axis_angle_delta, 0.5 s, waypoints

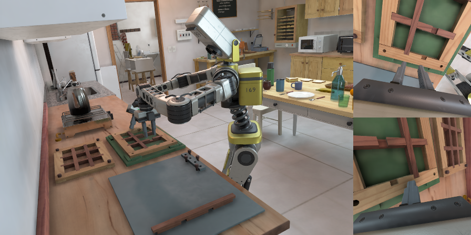R 594 29 52, 27 52 -81, 64 53 55, 0. L 398 270 108, 1 0 -100, -73 -69 0, 31. Base. Camera 4 1318 544, 23 -92 -32, -97 -21 -10

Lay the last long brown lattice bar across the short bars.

right position: -0.3 -0.3 -2.9; rotation: -0.62 0.78 0.01 3.1; gripper: 0.1
left position: -4.5 10.1 -0.2; rotation: 0.00 0.02 1.00 19.1
base: 0.0 0.0 0.0
